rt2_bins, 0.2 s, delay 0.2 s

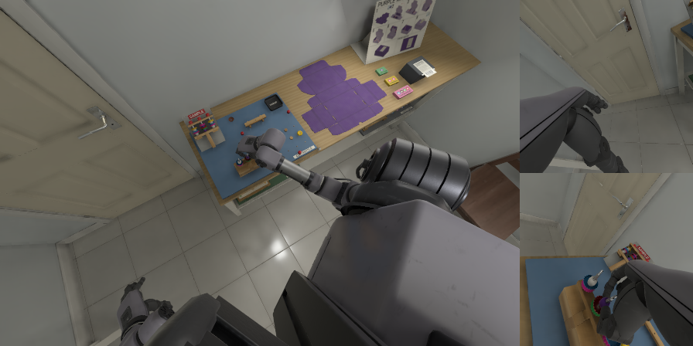R 409 -306 935, 0 0 -100, 99 13 0, 4, tips 15 31 108, 22 56 110, 5 44 66, -12 41 59, -27 39 54. L 390 290 1015, 0 0 -100, -100 0 0, 96, tips 15 12 123, 26 -105 124, 5 -106 125, -16 -106 122, -40 -102 103. Base. Camera 187 -45 1710, 16 -27 -95, -86 -51 0

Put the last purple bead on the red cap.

0 128 128 128 128 128 128 255 128 127 128 128 128 128 128 128 128 128 128 128 128 128 127 128 128 128 128 128 128 0 128 128 128 128 128 128 128 128 128 128 128 128 128 128 128 128 128 128
